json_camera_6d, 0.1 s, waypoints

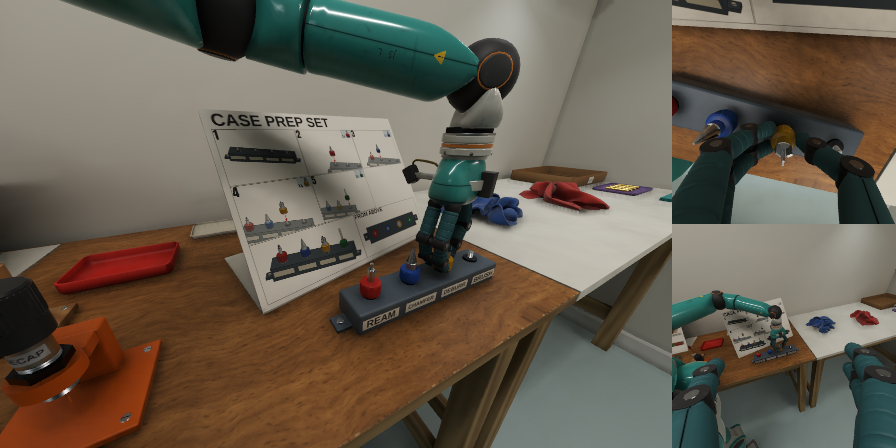R 298 -132 -191, -19 -3 98, 98 -4 19, 126, tips 0 -75 146, 12 74 147, -12 74 147. L 167 48 348, 1 92 38, 78 -25 58, 20, tips 0 20 146, 12 -17 147, -12 -18 147. Head 41 22. Camera 236, 0 -92 -38
{"right": {"position": [0.298, -0.132, -0.191], "rotation": [-0.033, -0.999, -0.034, 0.981, -0.039, 0.188], "gripper": 0.126, "thumb": [0.000, -0.075, 0.146], "index": [0.012, 0.074, 0.147], "middle": [-0.012, 0.074, 0.147]}, "left": {"position": [0.167, 0.048, 0.348], "rotation": [-0.630, -0.295, 0.718, 0.777, -0.246, 0.580], "gripper": 0.020, "thumb": [0.000, 0.020, 0.146], "index": [0.012, -0.017, 0.147], "middle": [-0.012, -0.018, 0.147]}, "head": [0.708, 0.391]}

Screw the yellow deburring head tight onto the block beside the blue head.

{"right": {"position": [0.298, -0.132, -0.191], "rotation": [-0.033, -0.999, -0.035, 0.982, -0.039, 0.187], "gripper": 0.126, "thumb": [0.000, -0.075, 0.146], "index": [0.012, 0.074, 0.147], "middle": [-0.012, 0.074, 0.147]}, "left": {"position": [0.167, 0.049, 0.348], "rotation": [-0.139, -0.380, 0.915, 0.990, -0.059, 0.126], "gripper": 0.015, "thumb": [0.000, 0.015, 0.143], "index": [0.012, -0.011, 0.145], "middle": [-0.012, -0.012, 0.145]}, "head": [0.697, 0.387]}
